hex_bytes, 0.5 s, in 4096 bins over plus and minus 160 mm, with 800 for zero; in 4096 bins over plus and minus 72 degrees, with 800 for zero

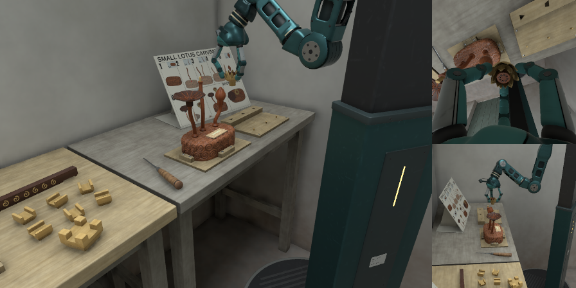R 52 209 1003, 0 100 0, 100 0 -2, 46, tips 0 -33 152, 27 16 152, -26 15 152. Base. Camera 443, -1 42 91, 100 1 0

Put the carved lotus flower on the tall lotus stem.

54C3CB543803804749C96800800800800800800800800800800800800
